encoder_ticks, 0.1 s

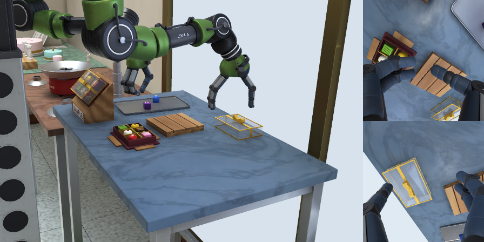R joints -12 1 95 -20 -62 -148, 524 -162 110, -2 0 -100, -96 28 2, 109, tips 0 -64 146, 12 63 147, -12 62 147. L joints -50 -18 113 -38 -87 -100, 308 53 109, -2 -2 -100, 86 51 -3, 22, tips 0 20 129, 12 -19 130, -12 -19 131. Torso joints 831. Base. Camera -205 -1165 490, 46 82 -34, 88 -48 2
1914,2058,3128,1822,1345,360,109,0,-64,146,12,63,147,-12,62,147,1482,1841,3331,1616,1055,908,22,0,20,129,12,-19,130,-12,-19,131,831,0,0,2048

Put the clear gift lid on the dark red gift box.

1914,2137,2968,1922,1474,205,109,0,-64,146,12,62,147,-12,63,147,1603,1834,3369,1599,1026,896,23,0,20,130,12,-19,131,-12,-19,131,831,0,0,2048
